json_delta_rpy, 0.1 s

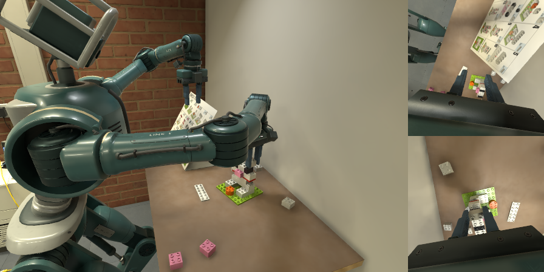R 557 -71 904, 0 1 -100, -96 -28 0, 30. L 406 162 1077, 0 0 -100, 96 28 0, 40. Base. Camera 191 -659 1287, 28 88 -39, 95 -30 0

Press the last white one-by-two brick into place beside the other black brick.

{"right": {"position": {"x": -0.2, "y": 0.0, "z": -0.4}, "grip": 0.18}}
